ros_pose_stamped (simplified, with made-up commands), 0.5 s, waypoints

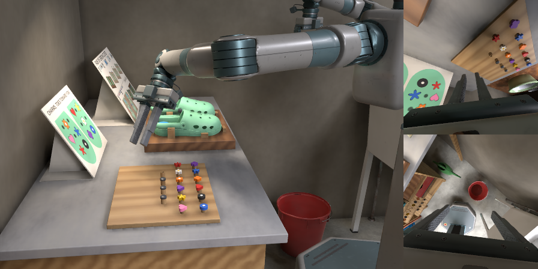R 507 -124 248, 0 0 -100, 0 -100 0, 128. L 360 790 105, -26 58 -77, -93 -37 3, 27. Base. Camera -581 1276 501, 75 -57 -34, -60 -80 0
right_pose: {position: {x: 0.5070, y: -0.1241, z: 0.2483}, orientation: {x: 1.000, y: 0.000, z: -0.001, w: 0.001}}
right_gripper: {position: 0.1280}
left_pose: {position: {x: 0.3596, y: 0.7902, z: 0.1046}, orientation: {x: -0.777, y: 0.530, z: 0.289, w: 0.179}}
left_gripper: {position: 0.0265}
base: {forward: 0.0000, left: 0.0000, turn_left: 0.000}

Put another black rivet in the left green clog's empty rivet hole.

right_pose: {position: {x: 0.5070, y: -0.1240, z: 0.2482}, orientation: {x: 1.000, y: 0.000, z: -0.001, w: 0.000}}
left_pose: {position: {x: 0.2509, y: 0.7917, z: 0.0687}, orientation: {x: -0.682, y: 0.549, z: 0.377, w: 0.303}}
